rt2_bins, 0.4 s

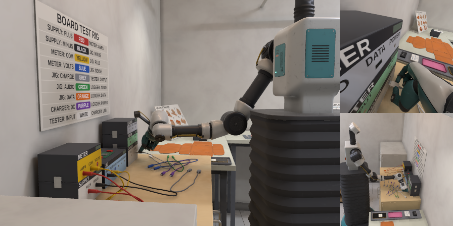R 590 -329 906, 48 -4 -88, -9 -100 0, 4, tips 16 33 107, 18 59 108, 7 45 63, -10 43 56, -22 41 51. Base. Camera 470 990 1198, -2 -100 -8, -100 2 -1

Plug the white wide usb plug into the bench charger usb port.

0 128 128 126 126 112 128 255 128 126 128 127 129 129 128 128 128 128 128 128 128 129 128 128 128 128
